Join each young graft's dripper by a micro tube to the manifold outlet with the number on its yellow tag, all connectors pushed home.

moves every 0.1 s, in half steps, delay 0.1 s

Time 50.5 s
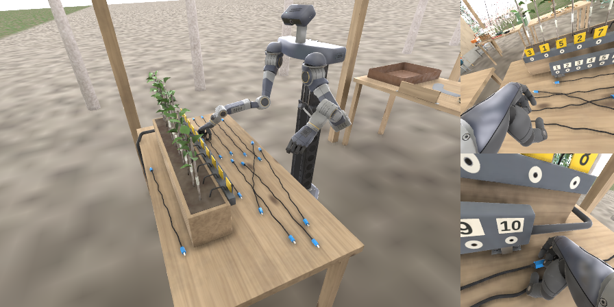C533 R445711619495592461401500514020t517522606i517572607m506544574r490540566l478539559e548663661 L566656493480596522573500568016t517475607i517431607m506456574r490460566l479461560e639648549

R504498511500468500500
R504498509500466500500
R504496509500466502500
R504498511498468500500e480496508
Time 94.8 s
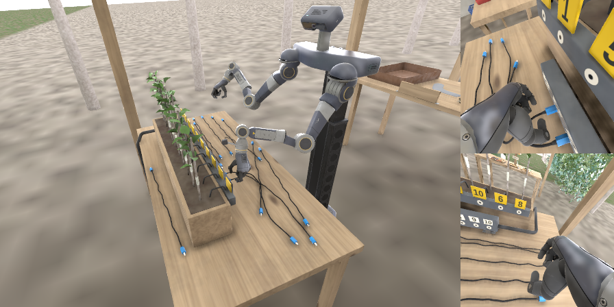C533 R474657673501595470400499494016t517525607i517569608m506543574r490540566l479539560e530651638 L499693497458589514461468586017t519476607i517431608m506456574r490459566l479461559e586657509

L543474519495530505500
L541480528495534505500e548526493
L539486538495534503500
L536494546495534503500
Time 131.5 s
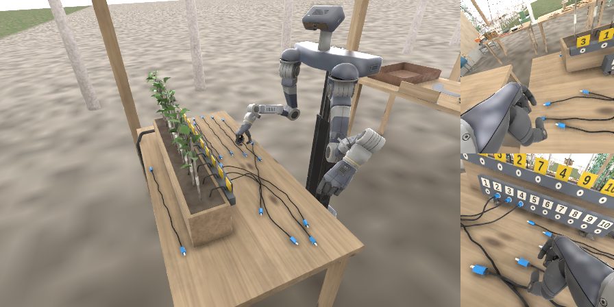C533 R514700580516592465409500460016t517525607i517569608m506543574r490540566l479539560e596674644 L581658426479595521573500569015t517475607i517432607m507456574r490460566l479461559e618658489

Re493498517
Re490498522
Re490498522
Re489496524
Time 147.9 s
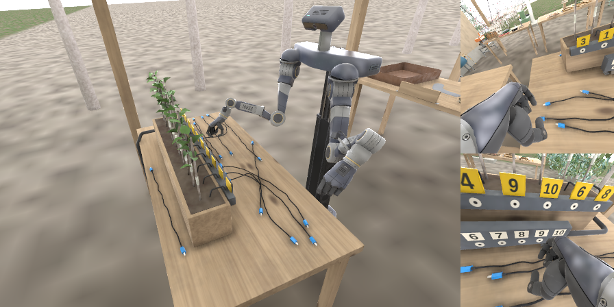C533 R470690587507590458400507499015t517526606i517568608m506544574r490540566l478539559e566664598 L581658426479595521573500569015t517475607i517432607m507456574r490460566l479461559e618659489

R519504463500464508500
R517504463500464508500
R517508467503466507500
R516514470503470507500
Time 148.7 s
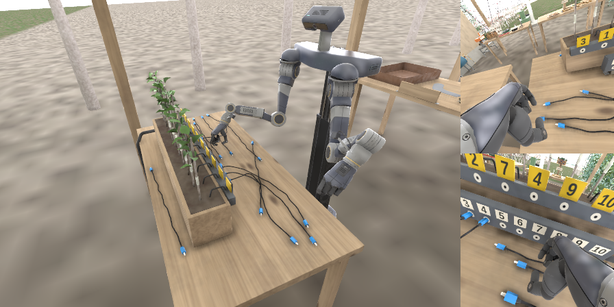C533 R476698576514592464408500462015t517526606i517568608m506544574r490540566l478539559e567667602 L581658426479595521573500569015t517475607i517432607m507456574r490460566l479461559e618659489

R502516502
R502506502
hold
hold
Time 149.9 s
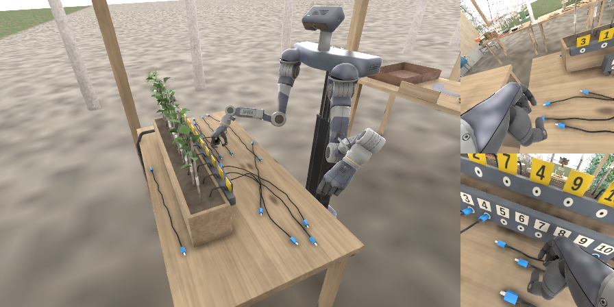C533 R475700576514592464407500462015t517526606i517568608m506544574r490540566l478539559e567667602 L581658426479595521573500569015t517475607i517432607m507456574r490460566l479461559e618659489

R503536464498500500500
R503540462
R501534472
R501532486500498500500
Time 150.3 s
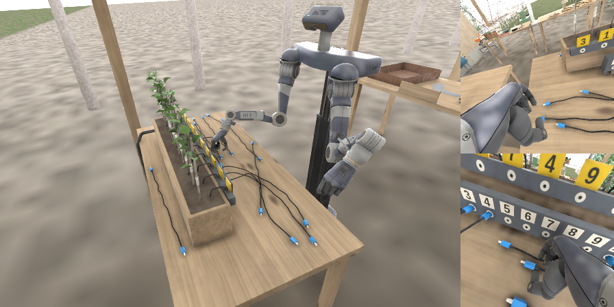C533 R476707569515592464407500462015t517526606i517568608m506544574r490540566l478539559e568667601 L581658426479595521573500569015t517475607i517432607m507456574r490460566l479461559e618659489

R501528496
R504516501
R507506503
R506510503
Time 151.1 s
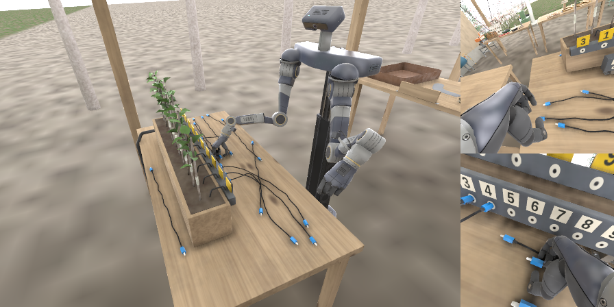C533 R476713567514592463408499461015t517526606i517568607m506544574r490540566l478539559e569668602 L581658426479595521573500569015t517475607i517432607m507456574r490460566l479461559e618659489

hold
Rt500504501i500497501
R502504502t500505501i500496501
R502502502
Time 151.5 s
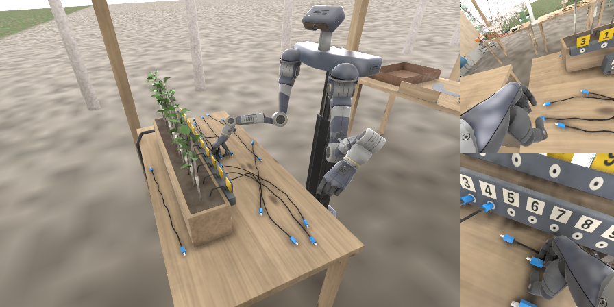C533 R476713567514592464408499461014t518527606i517568608m506544574r490540566l478539559e569667602 L581658426479595521573500569015t517475607i517432607m507456574r490460566l479461559e618659489

R504502503t500503500i500495500
Ri501495500
Rt500501500i501495500
Rt500502500i501495500
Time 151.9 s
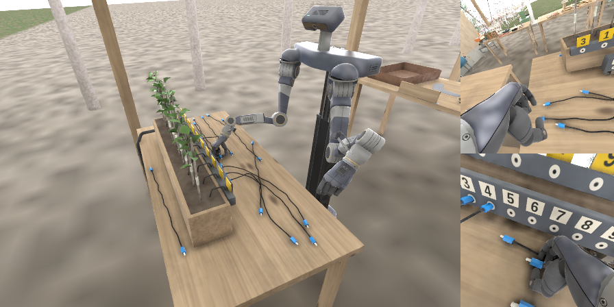C533 R476713567515592464408499461007t518531607i518563608m506544574r490540566l478539559e569668602 L581658426479595521573500569015t517475607i517432607m507456574r490460566l479461559e618659489

Rt500502500i500495500
R504502501t500503500i500494500
R504496501500502498500t500501498i500496498
R504488503500506498500t501507496i502491495m500500498r500500498l501500498
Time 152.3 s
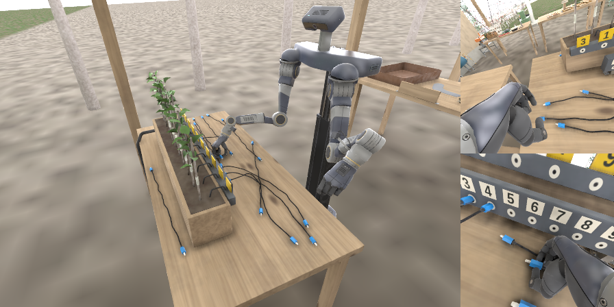C533 R476713567515592464408500462005t517532607i518560609m506544574r490540566l478539559e569668602 L581658426479595521573500569015t517475607i517432607m507456574r490460566l479461559e618659489

R504480503498512498500t502513493i503487492m500500497r500500497
R502474502499520496500t502514494i503487493m500500497l501501497
R501472504499528494500m500500497r500500497e515494485
R501470504497532493500t501514493m500500497r500500497l501500498
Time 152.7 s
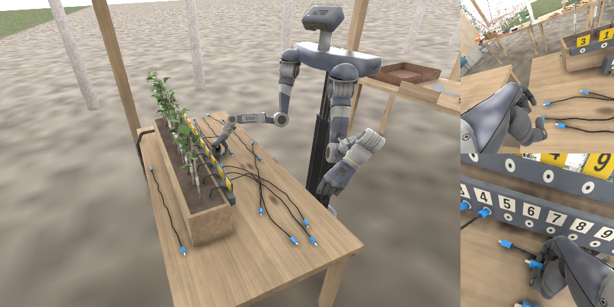C533 R476709567513591462404502473003t517533607i522557607m507544571r490540563l479540557e572667601 L581658426479595521573500569015t517475607i517432607m507456574r490460566l479461559e618658489

R502470502497532493500m500500497l500500498
R502470502497534493500m500500497r500500497l500500498
R501472504498534491500
R500474508500534492500t504513492m500500497r500501497l500501498
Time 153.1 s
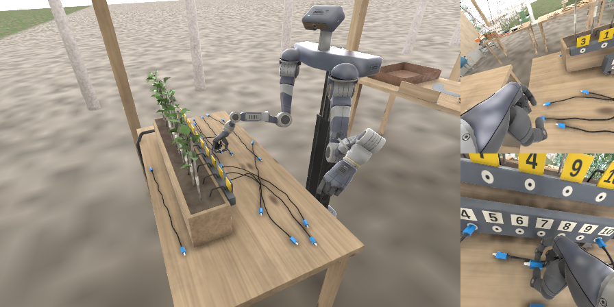C533 R476701567506590457400508501002t516534607i524557607m507544567r490540560l479540554e576666598 L581658426479595521573500569015t517475607i517432607m507456574r490460566l479461559e618658489

R497480516499534494500
R496486522497534493500m500500497r500501498l500501498
R492494529498534491500
R489500535498536491500e497486475
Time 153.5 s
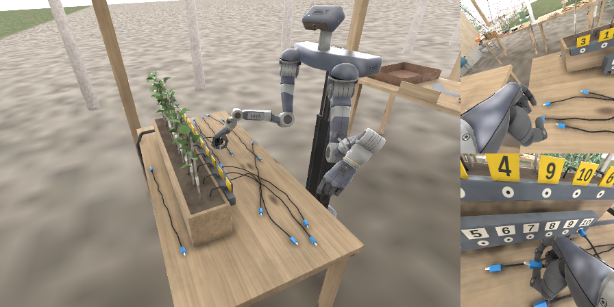C533 R475698571500589455405514527002t517534607i524557607m507544564r490541557l478541552e577664594 L581658426479595521573500569015t517475607i517432607m507456574r490460566l479461559e618658489

R487500536497536493500m500501499r500501499l500501499e494484476
R489500537499534494500
R488502539499534494500
R488502539498534491500r499501499
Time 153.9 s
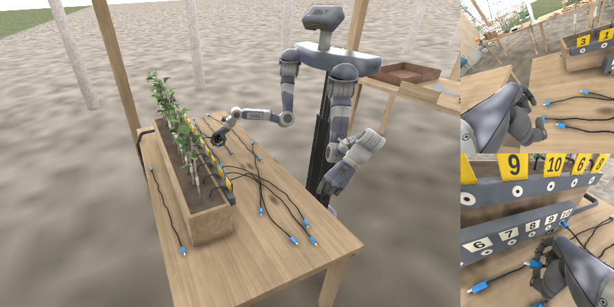C533 R472699578493589454414518548002t517534607i524557607m507545563r490542557l478542551e576662590 L581658426479595521573500569015t517475607i517432607m507456574r490460566l479461559e618658489

R487502536498534491500
R486502538499534494500
R488500539499534494500
R489502537497534493500
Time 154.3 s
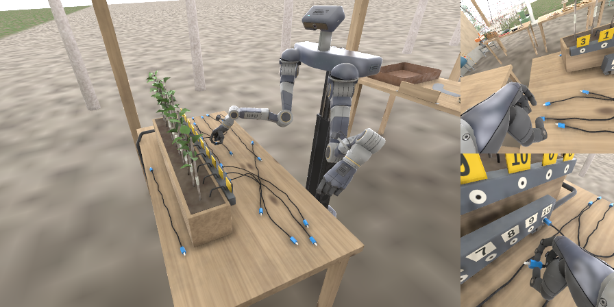C533 R469699586486589456431523569002t517534607i524557607m507545563r489542556l478542551e572658587 L581658426479595521573500569015t517475607i517432607m507456574r490460566l479461559e618658489

R487502536497534493500
R487502536500534492500
R482502529499530494500
R476502520499524496500
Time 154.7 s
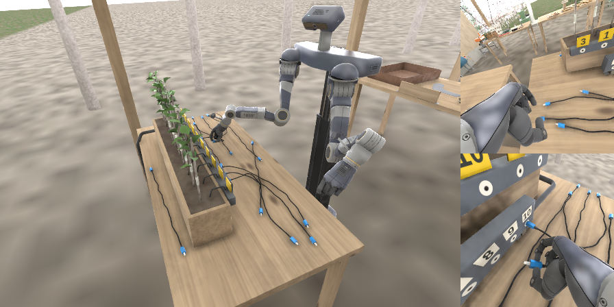C533 R465700594479589459454528584002t517534607i524557607m507545563r489542556l478542551e566654584 L581658426479595521573500569015t517475607i517432607m507456574r490460566l479461559e618658489

R471504511499516496500t504513493i497489494r500501500
R469506502498510498500
R474504497500506500500
R482502497
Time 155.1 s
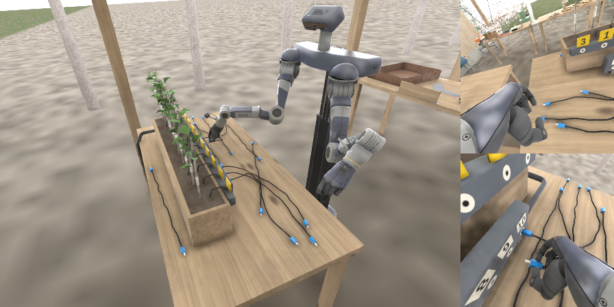C533 R459701595478589460463530588003t519533607i518558607m507545563r490543556l478542551e559651584 L581658426479595521573500569015t517475607i517432607m507456574r490460566l479461559e618658489

R491500496
hold
hold
hold
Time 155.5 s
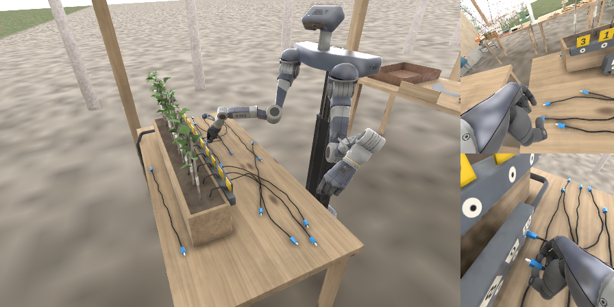C533 R457701594477589461463529588003t519533607i519558607m507545563r490543556l478542551e558650584 L581658426479595521573500569015t517475607i517432607m507456574r490460566l479461559e618658489

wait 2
R504500503
hold
R502500502
Rt500513493
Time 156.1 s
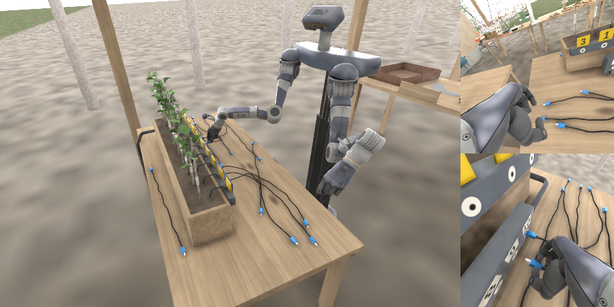C533 R457702594477589461463529588003t519533607i519558607m507545563r490543556l478542551e558650584 L581658426479595521573500569015t517475607i517432607m507456574r490460566l479461559e618658489

hold
R500500502
R488500500500494500500e486490497
R476498495502488502500
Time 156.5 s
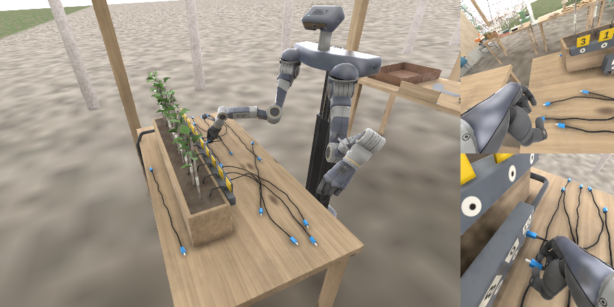C533 R456702594478589461461529588003t518533607i519558607m507545563r490543556l478542551e557650584 L581658426479595521573500569015t517475607i517432607m507456574r490460566l479461559e618658489

R475498493
R479498494502498500500
R487498495
R490500498
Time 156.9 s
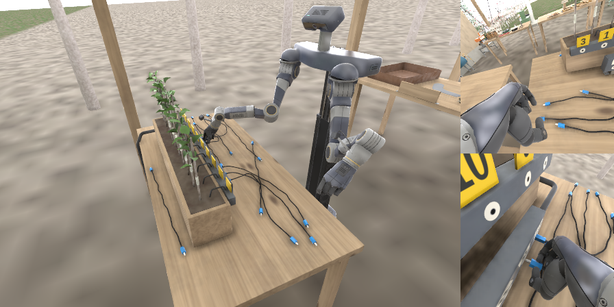C533 R451702592479590461458528587003t518533607i519558607m507545563r490543556l478542551e552648584 L581658426479595521573500569015t517475607i517432607m507456574r490460566l479461559e618659489

R490500498
R491498496
hold
Rt500513493i502488493
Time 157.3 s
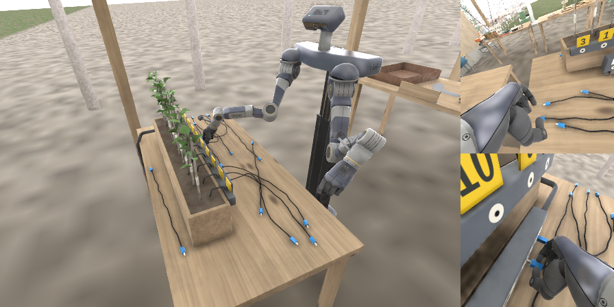C533 R450702592479590462459528587003t517533607i518558607m507545563r490543556l478542551e551647585 L581658426479595521573500569015t517475607i517432607m507456574r490460566l479461559e618659489

R492498498
hold
Rt501516491i503485490
Rt503526482i505477481m500500501r500500501l501499501
R493498497t505531475i507472475
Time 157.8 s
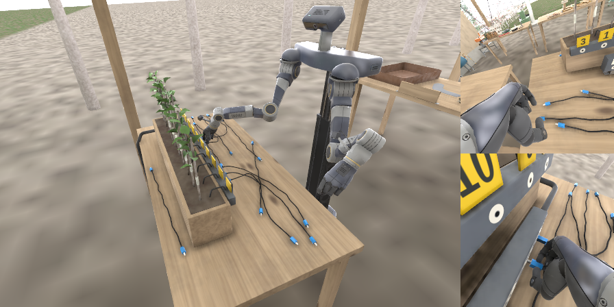C533 R450702592478590462460527587003t517534607i519558607m507545563r490543556l478542551e551647585 L581658426479595521573500569015t517475607i517432607m507456574r490460566l479461559e618658489

R489496492i507472474r500499500
R486496489t505532474i507470473m500500499r500500499l500500499
R484496489t505531475
R483496491498496502500t505530477
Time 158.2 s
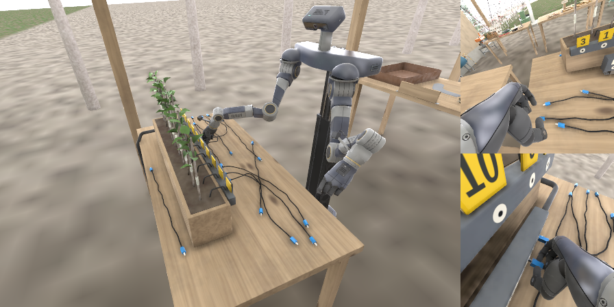C533 R449702590479590462459527587000t515538604i518561608m507545563r490543556l478541551e550646585 L581658426479595521573500569015t517475607i517432607m507456574r490460566l479461559e618658489

Rt506527480i508467471
hold
hold
R494496499t506520487i506472480
R498498502t502507496i502489495
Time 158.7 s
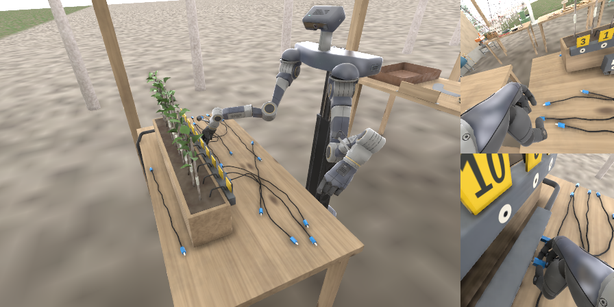C533 R449702590479590462459527587000t513539604i518561608m507545563r490543556l478541551e550646585 L581658426479595521573500569015t517475607i517432607m507456574r490460566l479461559e618658489

Rt500499500i500500501
R498498502498498500500t500499500i500502500
R505498505498502498500t500498500i500504500
R514500511497508495500t500497501i500504499
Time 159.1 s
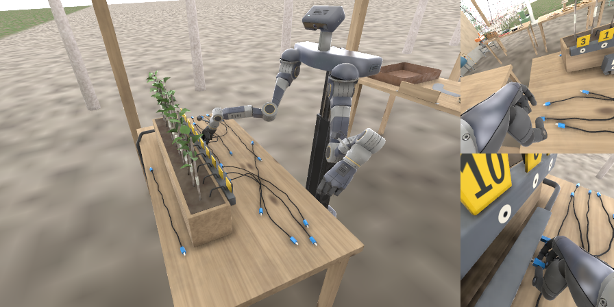C533 R449701590479590461459528587003t513536604i518563609m507545563r490543556l478541551e550646585 L581658426479595521573500569015t517475607i517432607m507456574r490460566l479461559e618658489

R520500514497512493500t502493501i500504499m500499505r500498503l500500503
R523500517495514493500t503493501i499504499m500498507r500498507l500499503
R522500514495514493500t503496501i499501500m500499509r500499505l501498506
R520500512497512493500t502499501i500499500m500500506r500500503l501499503
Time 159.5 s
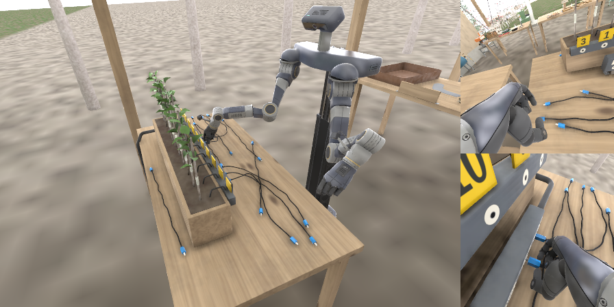C533 R452702592479590461468532589011t515529605i517567608m507543568r490541560l478541553e552646584 L581658426479595521573500569015t517475607i517432607m507456574r490460566l479461559e618659489

R513498507498508498500i500498500m500501504r500500502
Rm500501502r500500502l500500502
R502500502t501500500m500500502r500500502
Rr500500502
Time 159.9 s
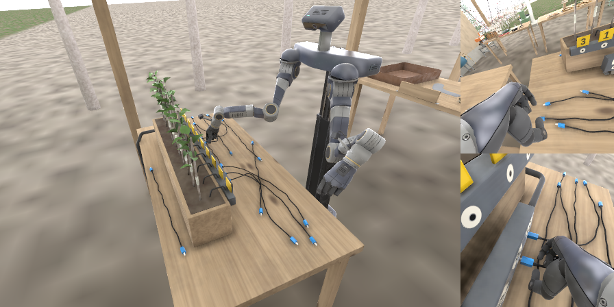C533 R455702593478590461473533591011t517529606i517565608m507544573r490541563l478540557e552647583 L581658426479595521573500569015t517475607i517432607m507456574r490460566l479461559e618659489

Rr500500502l500500502
hold
Rt500505500i501495500r500499501l501500502
Rr500499501
Ri501495500
